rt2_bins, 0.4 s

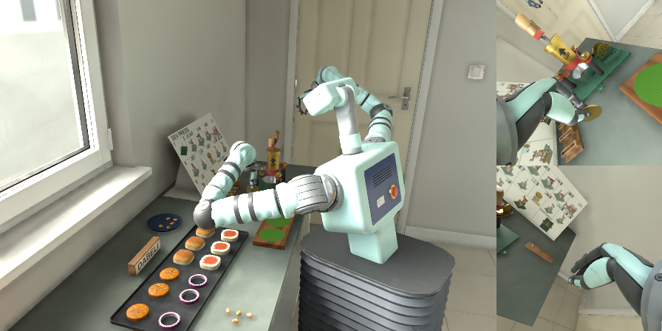R 554 -414 1090, 0 1 -100, 96 26 0, 5, tips 12 31 105, 18 48 105, 3 48 105. L 475 43 892, 4 -6 -100, -42 90 -7, 0, tips 12 -31 104, 18 -41 105, 3 -44 105. Base. Camera -438 1160 1531, 60 -71 -36, -76 -65 1

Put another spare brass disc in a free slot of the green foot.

0 128 128 128 128 128 128 239 128 128 128 128 128 128 128 128 128 89 70 129 128 128 128 255 128 128 128 128 128 128 128 128 128 128 128 128
